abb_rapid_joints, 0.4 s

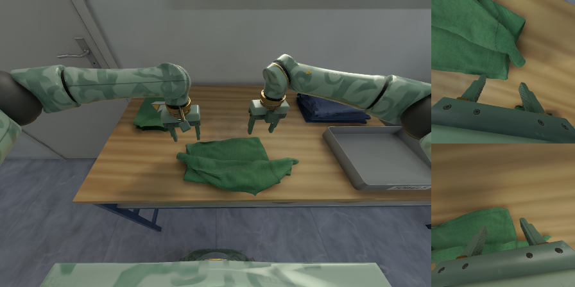R joints 96 34 -92 91 -125 104 19, 536 -168 79, 0 1 -100, 9 -100 -1, 70. L joints 101 27 -99 96 120 -97 103, 501 103 80, 0 -1 -100, -10 100 -1, 70. Torso joints 288. Base. Head 0 52. Camera 161 0 477, 61 0 -79, 0 -100 0
T_ROB_R: MoveAbsJ [95.7,34.2,-91.8,90.5,-125.4,103.7,18.8], vmax, fine, tool0;
T_ROB_R: g_MoveTo 70.0;
T_ROB_L: MoveAbsJ [101.1,27.3,-99.3,96.0,120.3,-96.9,103.3], vmax, fine, tool0;
T_ROB_L: g_MoveTo 70.3;
Set_torso [288.5];
Set_base [0.0,0.0,0.0];
Set_head [0.0,52.0];

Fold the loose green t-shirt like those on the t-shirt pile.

T_ROB_R: MoveAbsJ [94.1,34.9,-91.6,90.4,-125.4,101.9,18.5], vmax, fine, tool0;
T_ROB_R: g_MoveTo 65.9;
T_ROB_L: MoveAbsJ [99.3,27.5,-99.1,95.5,118.4,-95.3,102.5], vmax, fine, tool0;
T_ROB_L: g_MoveTo 66.0;
Set_head [0.0,51.9];
